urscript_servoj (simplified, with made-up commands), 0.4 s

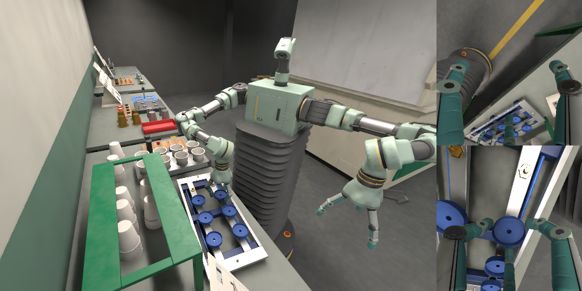R joints 76 15 -91 100 -138 107 94, 443 -4 71, 0 0 -100, -74 68 0, 62, tips 0 -40 147, 34 21 147, -33 19 146. L joints 108 80 -101 111 -124 116 44, 386 458 219, 0 0 -100, 62 78 0, 142, tips 0 82 147, 71 -41 147, -71 -41 147. Torso joints 386. Base. Camera 972 426 708, -66 -57 -49, -66 75 2
right: servoj([1.3307, 0.2582, -1.5803, 1.7527, -2.4058, 1.8687, 1.6480])
right: rq_move(143)
right: set_thumb([0.000, -0.040, 0.147])
right: set_index([0.034, 0.021, 0.147])
right: set_middle([-0.033, 0.019, 0.146])
left: servoj([1.8843, 1.4027, -1.7695, 1.9423, -2.1606, 2.0258, 0.7600])
left: rq_move(0)
left: set_thumb([0.000, 0.082, 0.147])
left: set_index([0.071, -0.041, 0.147])
left: set_middle([-0.071, -0.041, 0.147])
set_torso([0.386])
set_base([0.000, 0.000, 0.0000])

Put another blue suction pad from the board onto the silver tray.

right: servoj([1.3461, 0.2596, -1.5737, 1.7609, -2.3959, 1.8810, 1.6471])
right: rq_move(128)
right: set_thumb([0.000, -0.044, 0.147])
right: set_index([0.038, 0.023, 0.147])
right: set_middle([-0.037, 0.022, 0.147])
